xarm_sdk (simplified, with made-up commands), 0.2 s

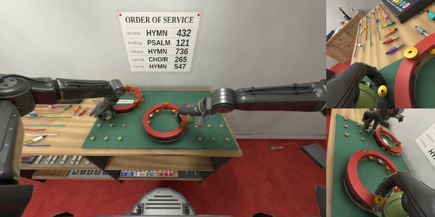R 413 -96 93, -1 1 -100, 65 76 0, 18, tips 14 31 124, 23 63 125, 6 65 126, -10 43 56, -22 42 51. L 505 317 30, -1 0 -100, 19 -98 0, 38, tips 15 -20 124, 24 -73 125, 6 -73 125, -10 -40 66, -21 -39 59. Base. Head 0 46. Camera 104 0 515, 70 0 -72, 0 -100 0
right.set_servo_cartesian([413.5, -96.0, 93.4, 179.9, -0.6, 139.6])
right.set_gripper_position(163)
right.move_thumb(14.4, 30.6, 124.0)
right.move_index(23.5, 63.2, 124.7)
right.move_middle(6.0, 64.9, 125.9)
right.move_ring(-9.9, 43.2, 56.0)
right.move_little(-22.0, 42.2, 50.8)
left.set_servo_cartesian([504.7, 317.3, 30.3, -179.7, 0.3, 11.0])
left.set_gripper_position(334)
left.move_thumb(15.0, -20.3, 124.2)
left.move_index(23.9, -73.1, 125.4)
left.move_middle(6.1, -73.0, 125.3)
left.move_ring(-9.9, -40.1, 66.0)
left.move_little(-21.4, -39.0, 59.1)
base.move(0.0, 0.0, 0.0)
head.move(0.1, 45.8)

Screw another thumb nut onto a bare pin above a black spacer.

right.set_servo_cartesian([414.7, -96.0, 96.4, 179.6, -0.3, 148.6])
right.set_gripper_position(33)
right.move_thumb(13.3, 41.8, 121.0)
right.move_index(22.8, 58.6, 122.8)
right.move_middle(6.4, 56.2, 122.4)
right.move_ring(-10.0, 43.4, 55.9)
right.move_little(-21.6, 42.2, 50.7)
left.set_servo_cartesian([504.6, 317.4, 30.3, -179.7, 0.3, 11.0])
left.set_gripper_position(337)
left.move_thumb(15.4, -19.7, 124.2)
left.move_index(23.3, -73.0, 125.2)
left.move_middle(6.1, -72.9, 125.3)
left.move_ring(-10.0, -40.1, 66.1)
left.move_little(-21.4, -39.3, 59.2)
base.move(0.0, -0.1, 0.0)
